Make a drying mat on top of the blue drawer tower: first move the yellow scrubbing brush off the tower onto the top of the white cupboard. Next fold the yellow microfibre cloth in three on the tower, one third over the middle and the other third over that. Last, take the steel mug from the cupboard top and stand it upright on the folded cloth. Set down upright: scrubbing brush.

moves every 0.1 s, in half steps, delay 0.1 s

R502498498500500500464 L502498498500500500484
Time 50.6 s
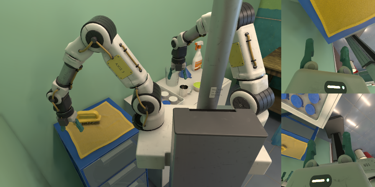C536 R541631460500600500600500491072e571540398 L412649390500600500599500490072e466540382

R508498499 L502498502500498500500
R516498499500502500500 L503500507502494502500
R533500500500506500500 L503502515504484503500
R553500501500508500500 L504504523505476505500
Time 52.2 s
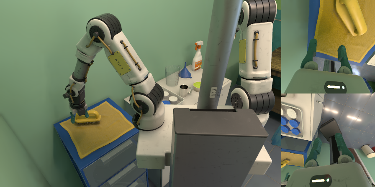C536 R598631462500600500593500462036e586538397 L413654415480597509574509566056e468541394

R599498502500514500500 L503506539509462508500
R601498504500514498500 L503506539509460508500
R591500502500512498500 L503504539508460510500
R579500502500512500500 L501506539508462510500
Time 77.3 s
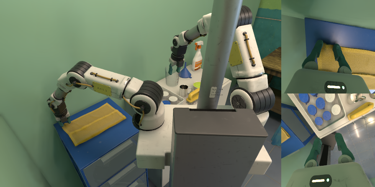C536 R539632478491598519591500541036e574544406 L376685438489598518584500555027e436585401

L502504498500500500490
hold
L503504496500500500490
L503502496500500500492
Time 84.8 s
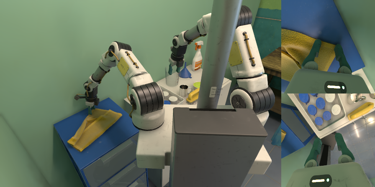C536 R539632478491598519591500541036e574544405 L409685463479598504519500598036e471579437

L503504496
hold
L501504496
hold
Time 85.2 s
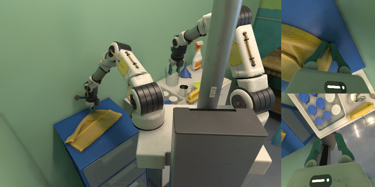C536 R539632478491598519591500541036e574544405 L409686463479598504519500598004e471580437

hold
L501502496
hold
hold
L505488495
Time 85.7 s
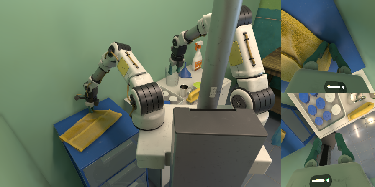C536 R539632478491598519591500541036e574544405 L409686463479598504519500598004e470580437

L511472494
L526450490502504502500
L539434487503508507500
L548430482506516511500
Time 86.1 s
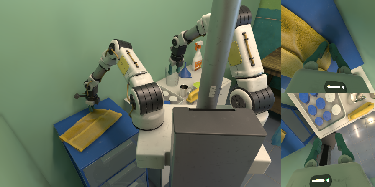C536 R539632478491598519591500541036e574544405 L412680462478597505521499598004e475570435

L550436481507524516500
L550452483507528519500
L546466482509530520500
L546482482509530520500
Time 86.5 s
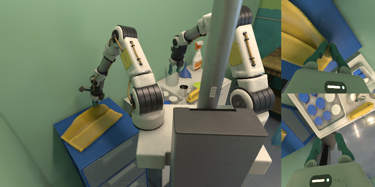C536 R539632478491598519591500541036e574544405 L421669459469594514536498593004e479556427

L544492481509530520500
L544510479508530522500
L544526479509528520500
L544542479509524516500
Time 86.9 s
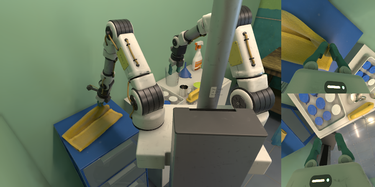C536 R539632478491598519591500541036e574544406 L430669455460588526554499584004e471552418

L542552481506516509500
L533546486505510505500
L522530490502504502500
L512512492
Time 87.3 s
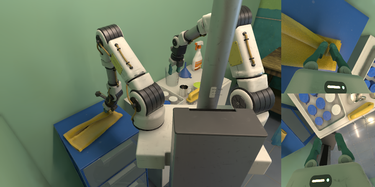C536 R539632478491598519591500541036e574544406 L437678452457584534562500578004e465558420

L505504495
hold
L500498498
hold
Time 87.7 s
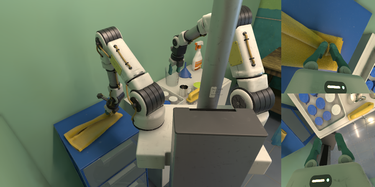C536 R539632478491598519591500541036e574544405 L438679452457584534562500578004e465559421

L505496497500502500500
L509496494500504500500
L518494489498508498500
L527494483497514495500
L534496478495518495500
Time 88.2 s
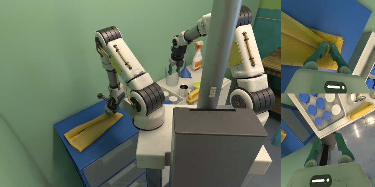C536 R539632478491598519591500541036e574544405 L440679451459584535565500576004e465557419

L537500474495518495500
L532502477495516495500
L523502484497512495500
L514500490498508498500
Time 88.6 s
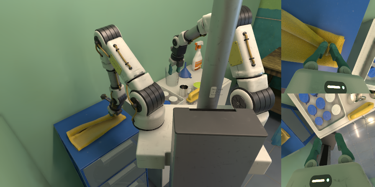C536 R539632478491598519591500541036e574544406 L446679447466587536573500569004e464556418

hold
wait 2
L502498498500500500533
hold
hold
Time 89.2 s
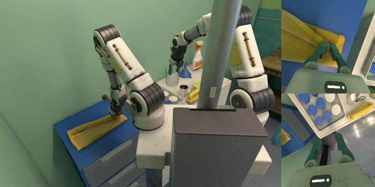C536 R539632478491598519591500541036e574544406 L447679446468587536575500566004e464556417

hold
hold
hold
R497500495
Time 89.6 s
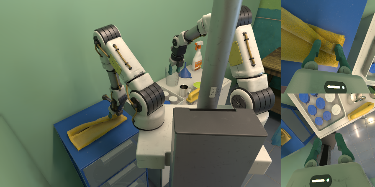C536 R539632478491598519591500541036e574544406 L447679446468587536575500566037e464556417

R485506491502498500500
R462516483504496503500 L503496494498500498500
R436526474504492503500 L506490491495500495500
R415534466506490503500 L511480482489500492500
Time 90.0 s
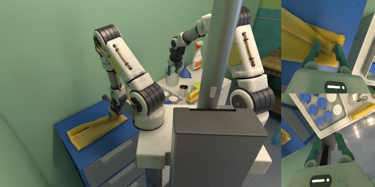C536 R534634476490597520590500543036e571545406 L448679445469588536575500566037e464555417

R401538462506488503500 L517466473484500487500
R396540459507488505500 L511458463481500482500
R394542457507488505500 L494456456481498482500
R392544456507488505500 L464462451484496485500
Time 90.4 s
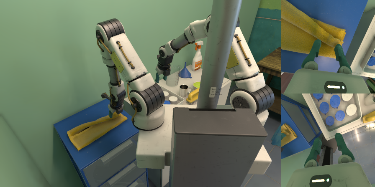C536 R517641470487597522587500549036e564548407 L450674441476593528575500566037e469549412

R394542459507488505500 L432470449490494490500
R392542458507486505500 L407478451493492493500
R392542458507486505500 L394484455493492495500
R394542459507488505500 L391492462493492495500
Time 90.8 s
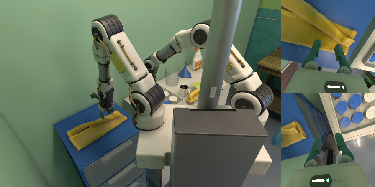C536 R492651461482595525582500557036e549557406 L435667431483597519572499569037e465545400

R396542459507488505500 L390498468493492495500
R396544459507488505500 L389504474495492495500
R396544459507490505500 L388506478495494495500
R400544460505492505500 L394508481495494495500
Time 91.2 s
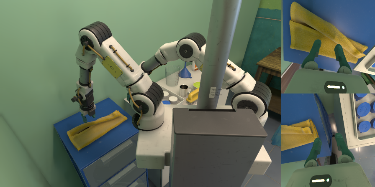C536 R471660454477593528577500564036e537570403 L413668425487598513569500573037e455551397

R407542463505496505500 L401508484494494497500
R424534470505498505500 L421508488496494497500
R449524479505498505500 L446504492
R474512487 L472500495498498500500
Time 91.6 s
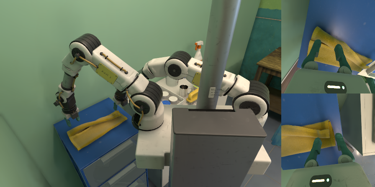C536 R453668447474592530575499566036e529584400 L394670422490599510566500575037e447559397

R491504494 L490498498
hold
hold
hold
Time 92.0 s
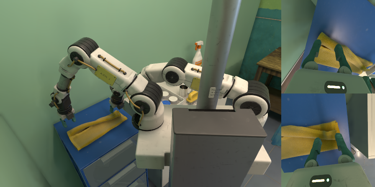C536 R451670446473591531575500566036e528585399 L392670422490599509565500576037e446560397

R500504500 L505504497498500498500
R498512500500498500500 L505512493495500495500
R494526499500496500500 L508526489492502488500
R492536499500494500500 L510536490488502486500
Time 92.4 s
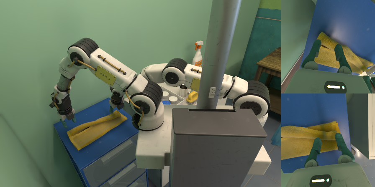C536 R450671446473591530574500567036e527589400 L392672421492599507565500576037e445563398

R492538499 L508540489488502488500
R496530499 L505538493491502492500
R500522498 L505532495
R505518497 L505524497
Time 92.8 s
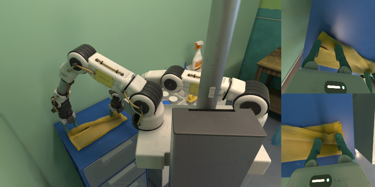C536 R449678446473591530573500568036e527596400 L393680420500600500567500575037e442569401

R505514497 L502518498
R504512499 L502516498
R502506498 L502512498
hold
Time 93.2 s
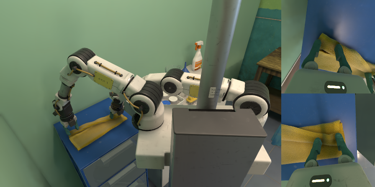C536 R449682446472591530573500568036e527598400 L393684420500600500567500574037e441572401

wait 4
R503498496
hold
hold
hold
L502498500500500500490
L502496500500500500490
L500496498500500500490
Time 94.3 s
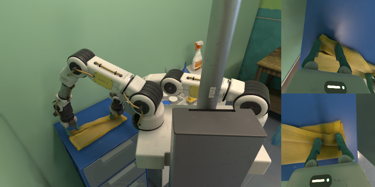C536 R449682446472591530573500568036e527598400 L393684420500600500567500574037e441572402

L500498498500500500490
L502498498500500500490
L502498498500500500490
L502498498500500500490
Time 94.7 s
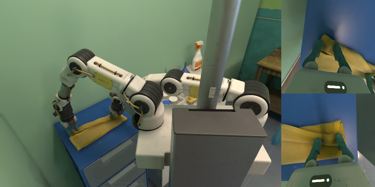C536 R449682446472591530573500568036e527598400 L393684420500600500567500574025e441572401

L502498498500500500491
L502498498502500500492
L500498498502500500495
L500498498
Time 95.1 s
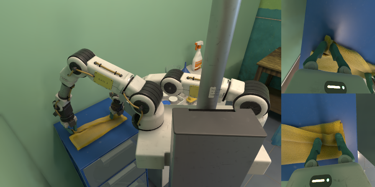C536 R449682446472591530573500568036e527598400 L393684420500600500567500574005e441572401

hold
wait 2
L502496498
hold
hold
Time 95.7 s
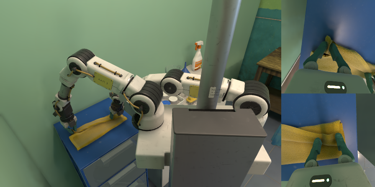C536 R449682446472591530573500568036e527598400 L393684420500600500567500574005e441572401

hold
L500494498501500504500
L498488500505500507500
L498476500510500512500
L496468499515500517500
